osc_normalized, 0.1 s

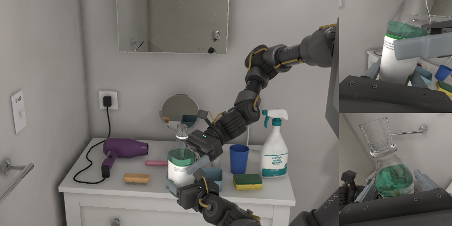R 519 -177 229, 71 62 -34, 66 -75 0, 98. L 515 -187 167, 57 -82 -4, -82 -57 0, 67. Camera 412 950 800, 11 -93 -35, -99 -12 0

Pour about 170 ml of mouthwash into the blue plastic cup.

[0.004, 0.008, -0.002, 0.000, 0.000, 0.000, -0.72, 0.000, 0.000, 0.000, 0.000, 0.000, 0.000, -0.17]
